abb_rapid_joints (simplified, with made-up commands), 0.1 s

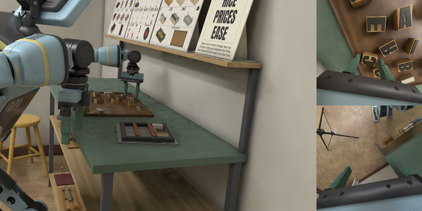R joints 141 71 -91 131 -75 98 -119, 380 -305 118, 0 0 -100, 0 100 0, 110. L joints 107 86 -70 73 88 -93 65, 420 685 35, 0 1 -100, -98 19 1, 52. Torso joints 319. Base. Camera 625 -1198 410, -3 98 -22, 100 5 8
T_ROB_R: MoveAbsJ [141.2,70.8,-91.1,131.1,-74.7,98.1,-118.7], v10, fine, tool0;
T_ROB_R: g_MoveTo 110.0;
T_ROB_L: MoveAbsJ [106.7,86.2,-70.4,72.7,87.5,-93.2,65.5], v10, fine, tool0;
T_ROB_L: g_MoveTo 51.8;
Set_torso [318.9];
Set_base [0.0,0.0,0.0];

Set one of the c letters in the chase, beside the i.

T_ROB_L: g_MoveTo 11.8;
Set_base [0.1,0.0,0.0];
